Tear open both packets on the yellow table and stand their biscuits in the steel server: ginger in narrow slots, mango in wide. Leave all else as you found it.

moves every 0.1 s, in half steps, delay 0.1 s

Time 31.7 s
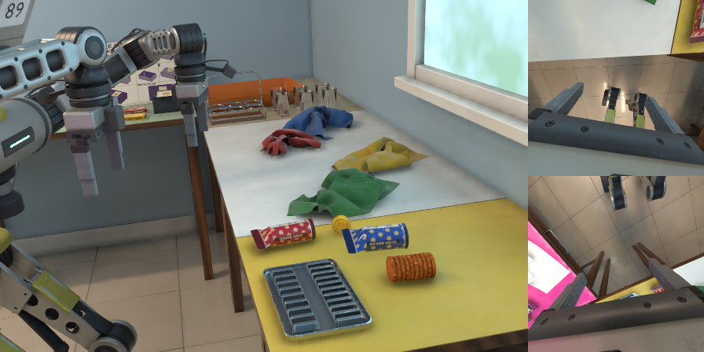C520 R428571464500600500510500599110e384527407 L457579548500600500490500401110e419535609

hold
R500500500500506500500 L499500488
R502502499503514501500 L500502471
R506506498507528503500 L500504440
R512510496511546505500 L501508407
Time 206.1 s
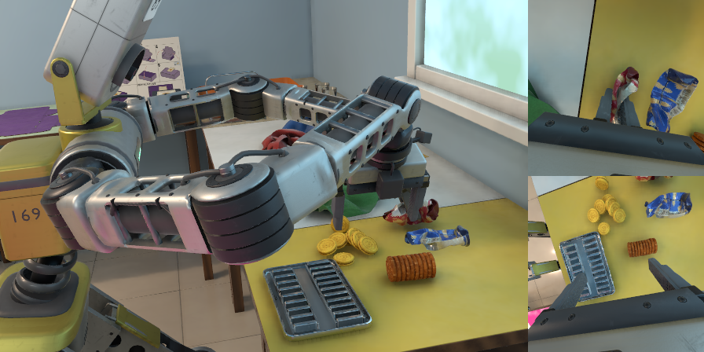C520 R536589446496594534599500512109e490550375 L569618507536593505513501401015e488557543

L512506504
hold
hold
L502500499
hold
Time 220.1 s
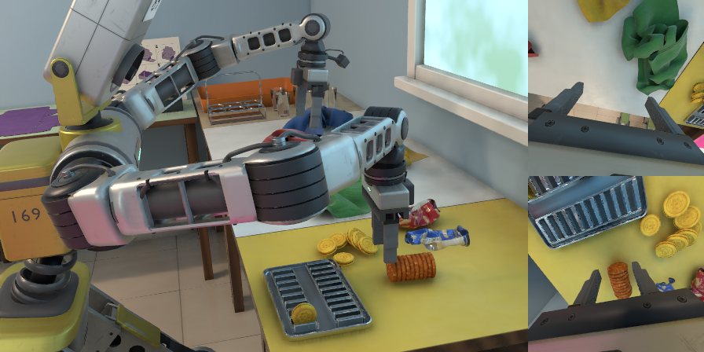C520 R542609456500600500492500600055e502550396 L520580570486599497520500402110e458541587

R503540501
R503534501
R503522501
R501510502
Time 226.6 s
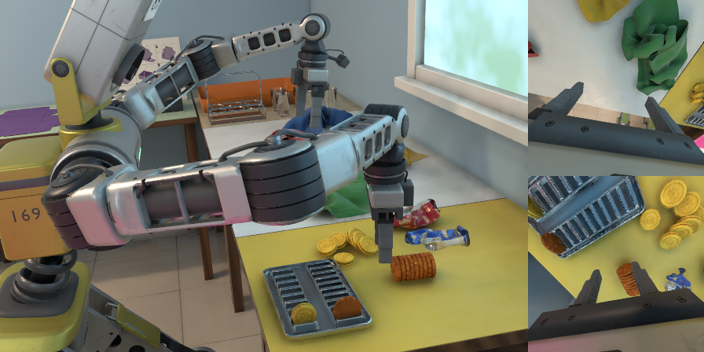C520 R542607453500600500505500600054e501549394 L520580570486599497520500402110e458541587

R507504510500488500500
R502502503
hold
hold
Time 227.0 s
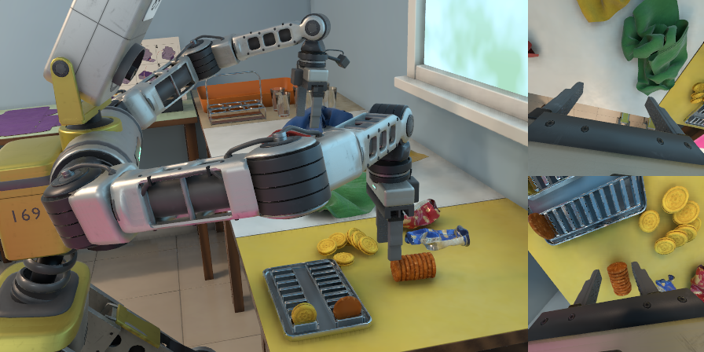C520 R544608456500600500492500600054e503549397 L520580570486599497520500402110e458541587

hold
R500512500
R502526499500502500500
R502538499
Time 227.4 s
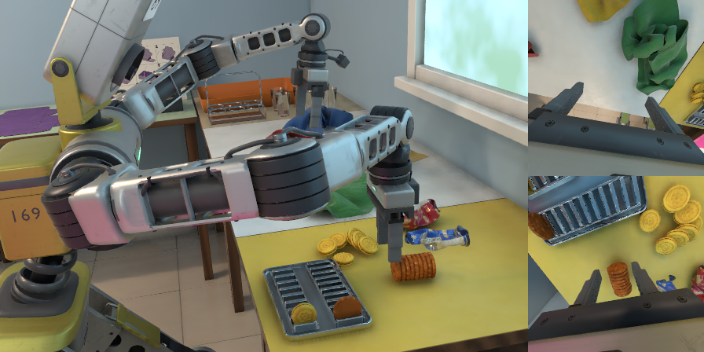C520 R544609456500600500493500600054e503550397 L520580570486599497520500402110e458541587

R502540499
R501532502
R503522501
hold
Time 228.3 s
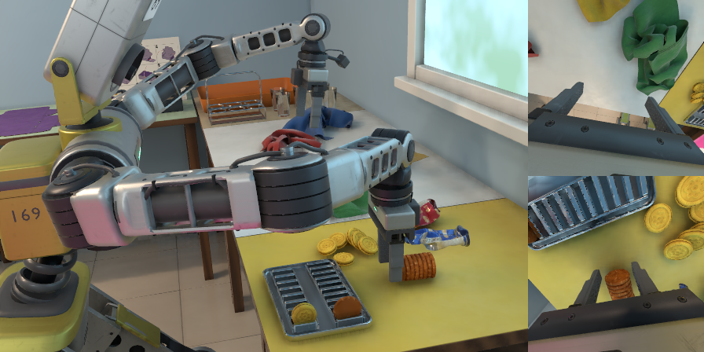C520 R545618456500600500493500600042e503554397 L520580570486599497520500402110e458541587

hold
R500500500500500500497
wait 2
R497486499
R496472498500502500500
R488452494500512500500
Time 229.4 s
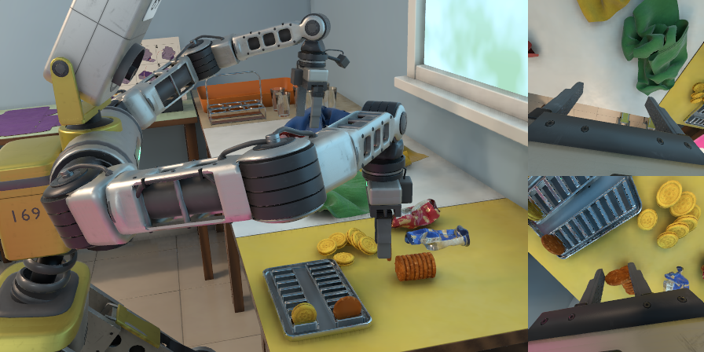C520 R540605452500600500517500598042e501548393 L520580570486599497520500402110e458541587

R467492469500570500500
R468500471500570500500
R468500471500570500500
R468500471501570502500
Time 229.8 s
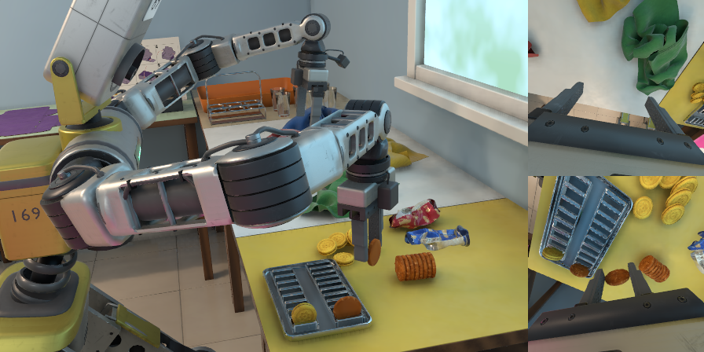C520 R533603446501600500563500577042e496546385 L520580570486599497520500402110e458541587

R467504469501570502500e475494467
R462516466498570501500
R458528464498564501500
R466532468500548500500
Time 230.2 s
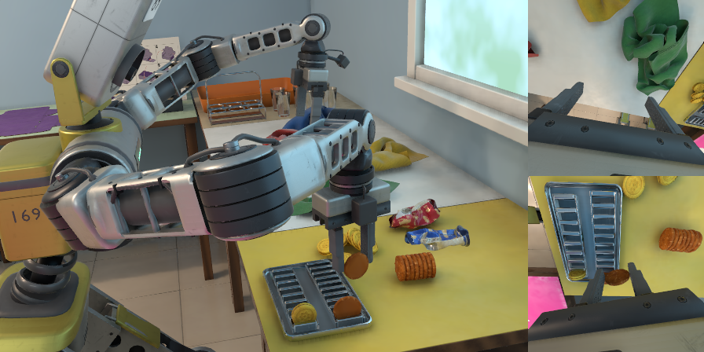C520 R525605439500600499593500536042e491545377 L520580570486599497520500402110e458541587

R477528477500530500500
R488516489501514502500
hold
hold
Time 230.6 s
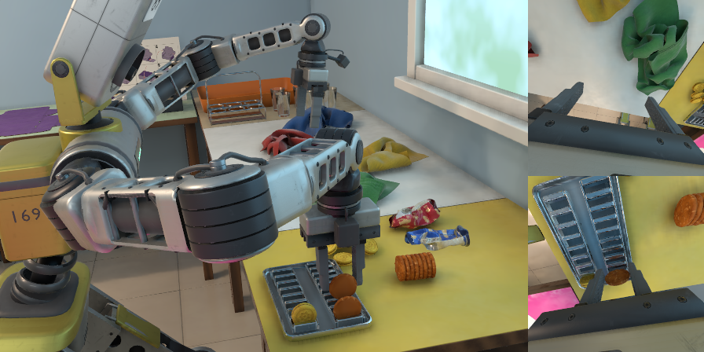C520 R521610435500600500598500517042e487548372 L520580570486599497520500402110e458541587

R500500500
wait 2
R502504499
R502508499
R501514497
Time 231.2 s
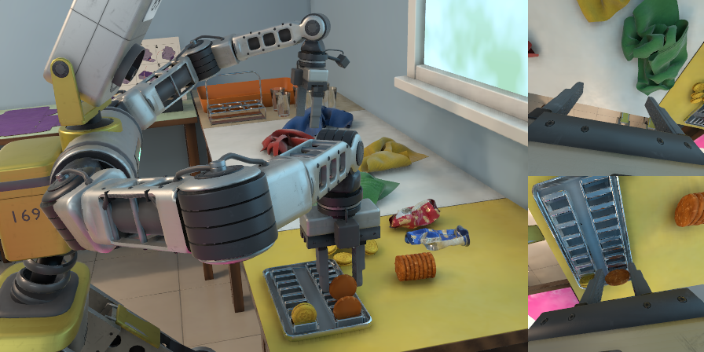C520 R521611435500600500598500518042e487548372 L520580570486599497520500402110e458541587

R499518498
R500522500
R500522500
R500516500
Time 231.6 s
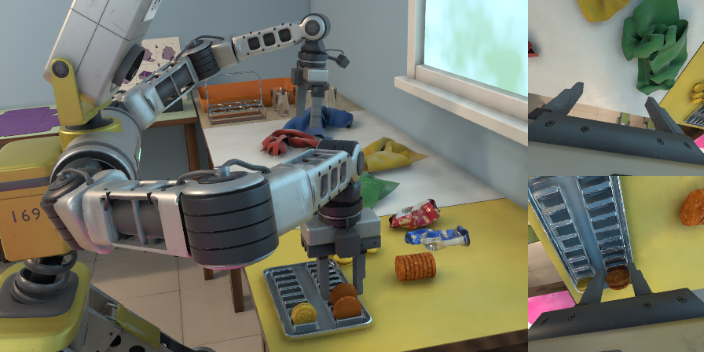C520 R521614434500600500598500518042e487549371 L520580570486599497520500402110e458541587

R498510501502500499512
hold
R500502500
hold
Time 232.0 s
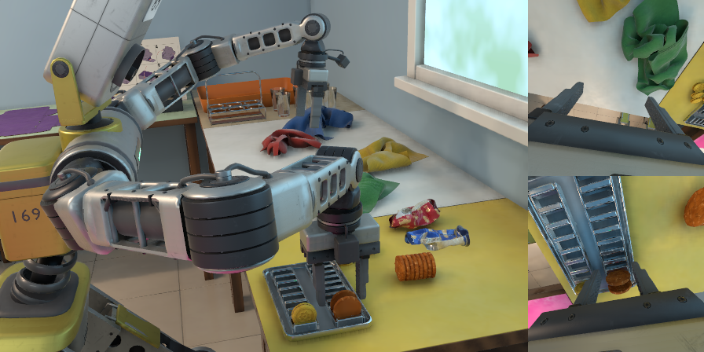C520 R521616435500600501598500518054e487551371 L520580570486599497520500402110e458541587

hold
hold
R501488502
R501474504500498500500
R507458510500486500500
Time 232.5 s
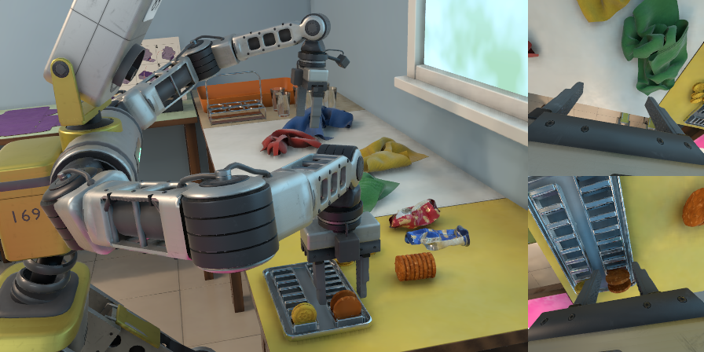C520 R521615435500600501598500518054e487550371 L520580570486599497520500402110e458541587

R517452517500472500500e510476518
R529464524499452498500e519476531
R536482531497438499500
R540496533498430501500
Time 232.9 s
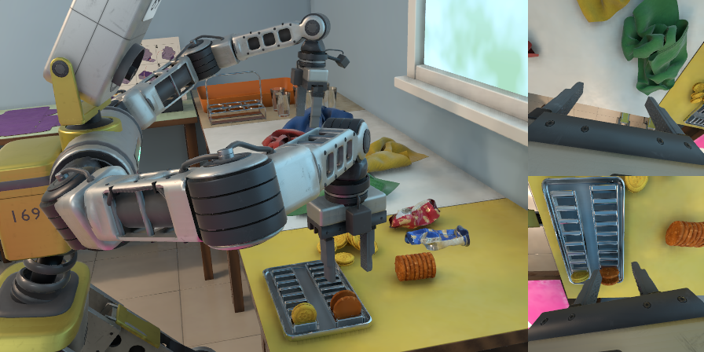C520 R525607439501600500590499543054e489546375 L520580570486599497520500402110e458541587

R540500533500428500500
R540502533500428500500
R542500532500430500500
R542500532500430500500
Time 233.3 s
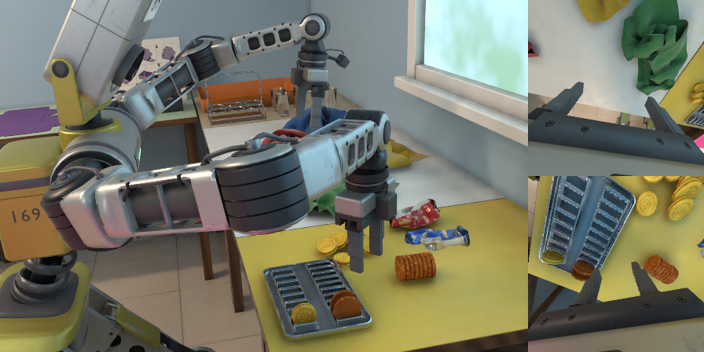C520 R534607446500600500557500582054e496547384 L520580570486599497520500402110e458541587

R540500533501428497500
R540502533501430497500e520500542
R539504532500438500500
R530504523500456500500
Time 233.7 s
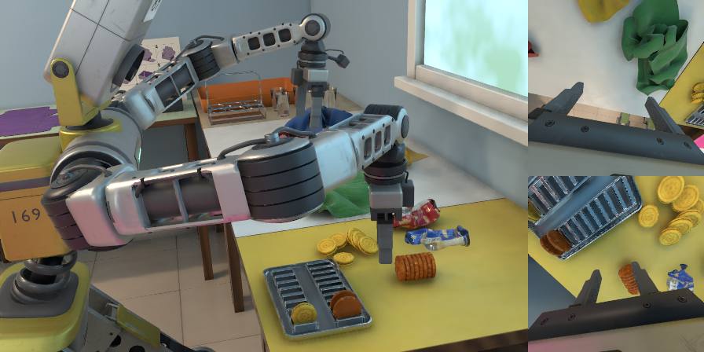C520 R543607453500600500509500600054e501548393 L520580570486599497520500402110e458541587

R517506515500474500500
R509504506
R504502502
hold
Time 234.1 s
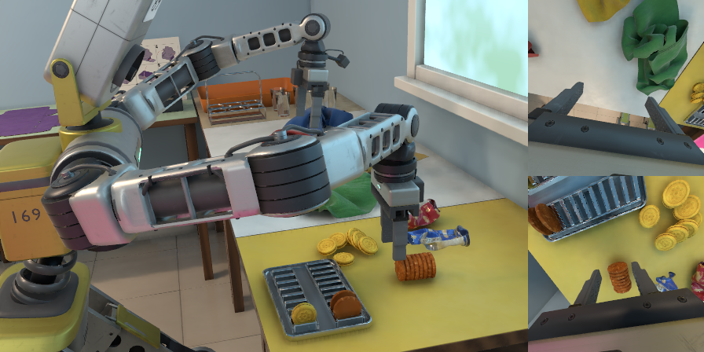C520 R546608456500600500493500600054e503549398 L520580570486599497520500402110e458541587

hold
R498500501500498500500
hold
hold
hold
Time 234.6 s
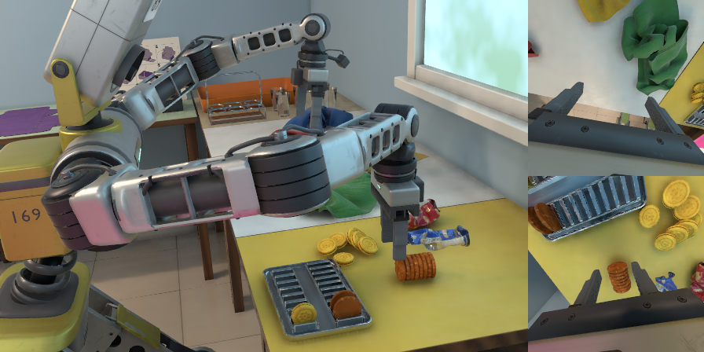C520 R546608456500600500492500600054e503549398 L520580570486599497520500402110e458541587

R500512500
R500526500
R502538499
R502538499
R502532499
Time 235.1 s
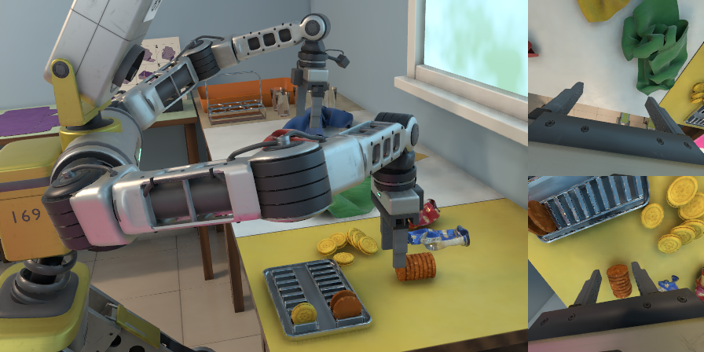C520 R546612456500600500492500600054e503551398 L520580570486599497520500402110e458541587

R503522501
R501512502
hold
hold
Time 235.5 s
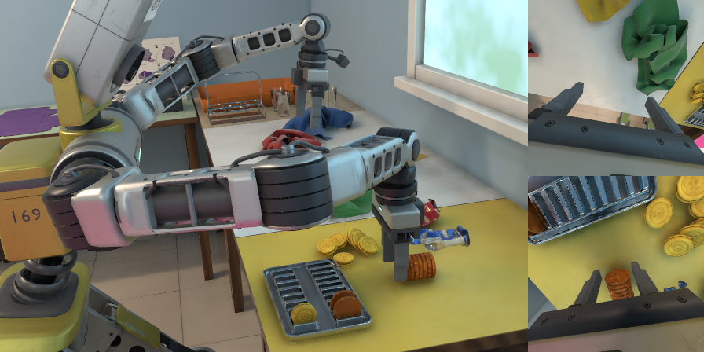C520 R547617456500600500492500600054e504554398 L520580570486599497520500402110e458541587

R500500500500500500486
hold
hold
hold
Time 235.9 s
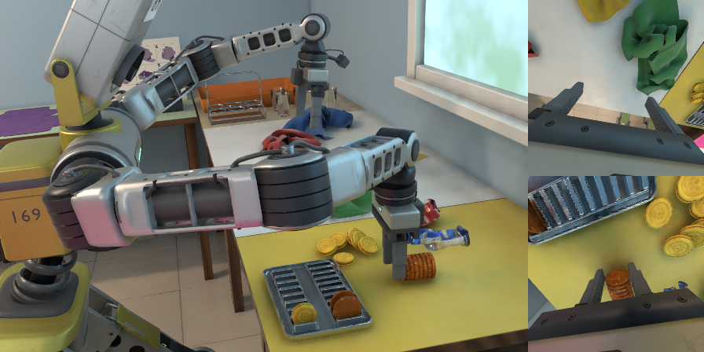C520 R546618456500600500492500600042e504554398 L520580570486599497520500402110e458541587

hold
R500500500500500500497
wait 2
R499488498
R496472498500502500500
R487450495502512499500
R479440490500526500500
R471446483500544500500
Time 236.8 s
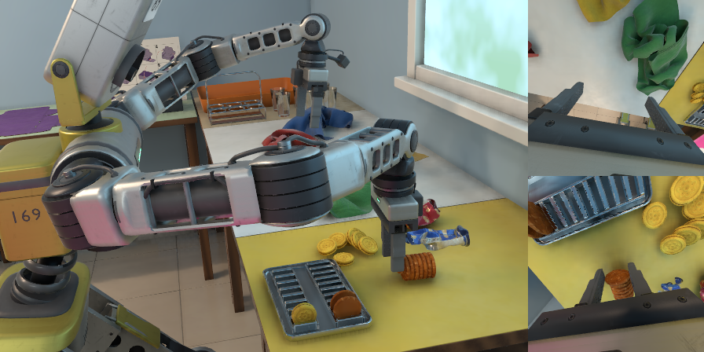C520 R545612456500600500495500600042e503551397 L520580570486599497520500402110e458541587

R465462478500560500500
R463480475500568500500e479476466
R464492476498570501500
R464500476498572501500
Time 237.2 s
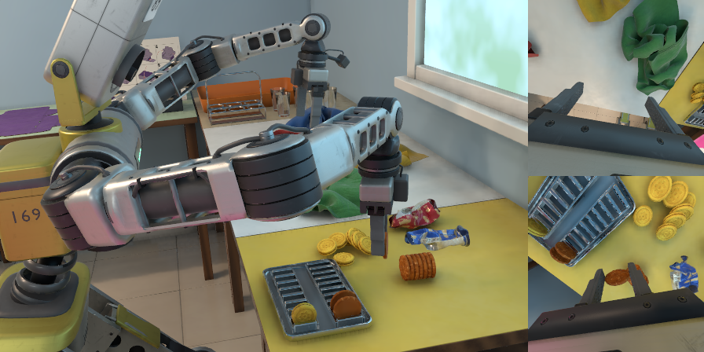C520 R538603451501600500535500594042e499546390 L520580570486599497520500402110e458541587

R464502476500572500500
R464500476500570500500
R461502476501570502500
R456516472501570502500
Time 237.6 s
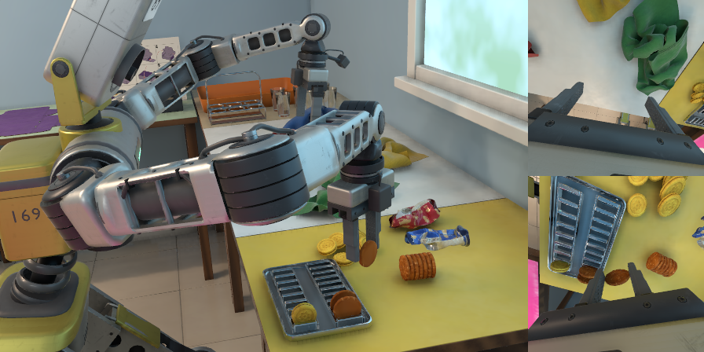C520 R531603446501600499577500564042e495544384 L520580570486599497520500402110e458541587

R455530470500566500500e475504464
R463532475500548500500
R473526482500530500500
R486516490500514500500
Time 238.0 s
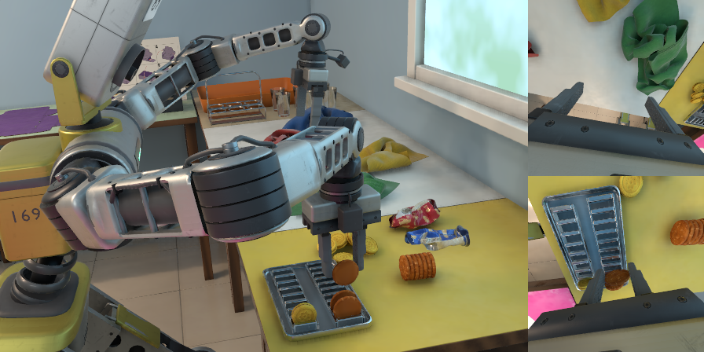C520 R522608440501600500597500524042e490545376 L520580570486599497520500402110e458541587

hold
hold
hold
hold
R500504500501500502500
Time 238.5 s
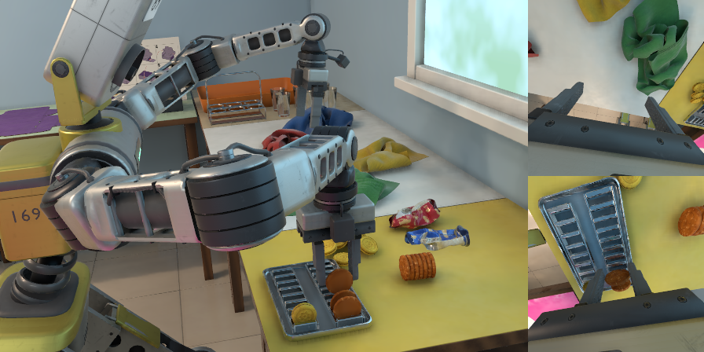C520 R520610439501600500598500518042e489546375 L520580570486599497520500402110e458541587

R502510499
R502514499501500502500
R503516501
R500520500
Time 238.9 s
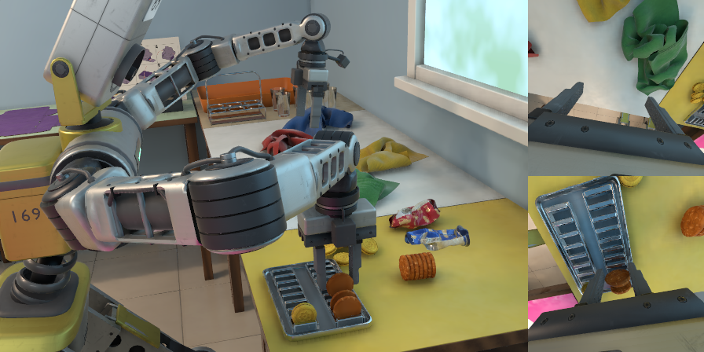C520 R520612439499600500598501518042e489547374 L520580570486599497520500402110e458541587

R500522500
R500518500
R500512500500500500512
hold
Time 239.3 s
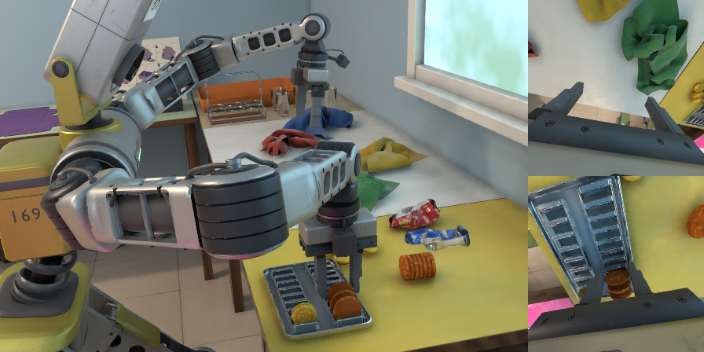C520 R521616439499600500598501518042e490549375 L520580570486599497520500402110e458541587

hold
hold
hold
hold
R501488502
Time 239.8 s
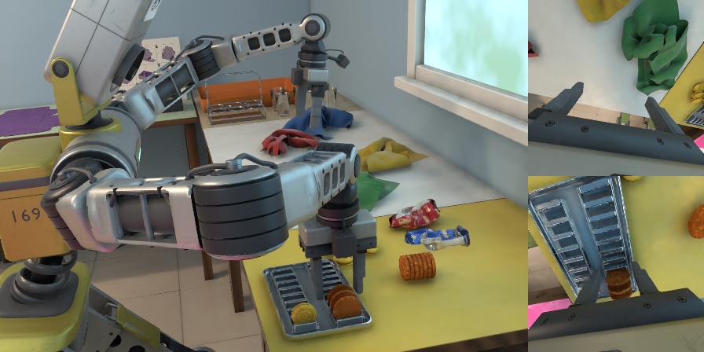C520 R520616439499600500598501518054e490549375 L520580570486599497520500402110e458541587

R502474503500498500500
R508458509500486500500
R517452515500470500500
R529464521500452500500
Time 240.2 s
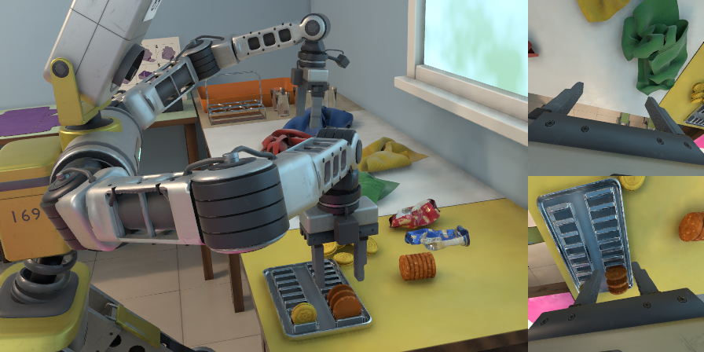C520 R522610440499600500597500525054e490547375 L520580570486599497520500402110e458541587

R540484526500438500500e522492531
R544498525500430500500e525498536
R545500527500428500500e525504536
R543500527500428500500e524504539
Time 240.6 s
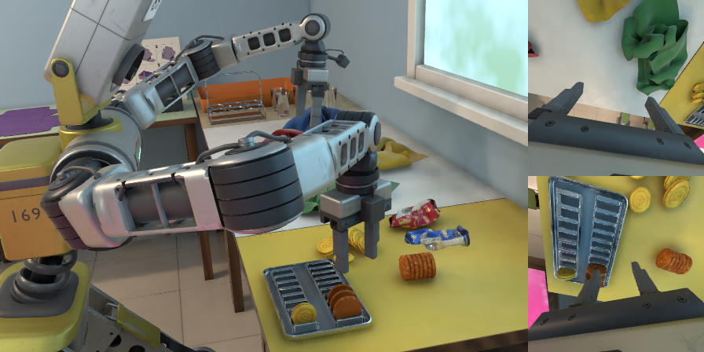C520 R530607445499600500576501565054e494546382 L520580570486599497520500402110e458541587

R544500528499428498500
R545500527499428498500
R545500527500430500500
R544502525500432500500
